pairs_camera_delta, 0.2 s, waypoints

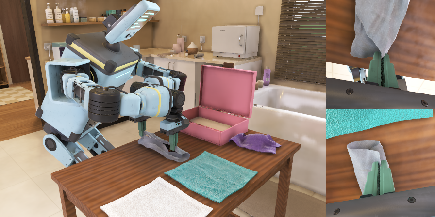R 44 158 1133, 2 95 31, -72 23 -66, 2. L -97 115 1284, 2 95 31, -72 23 -65, 2. Base. Camera 1287, -3 -95 -31

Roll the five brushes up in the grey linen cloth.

R: position x=+10 y=-6 z=+8 rotation rx=-0.2 ry=+0.0 rz=+0.2 grip=-1 | L: position x=+11 y=-1 z=+11 rotation rx=-0.1 ry=-0.1 rz=+0.2 grip=-2 | base forward=+0 left=+0 turn_left=+0.0
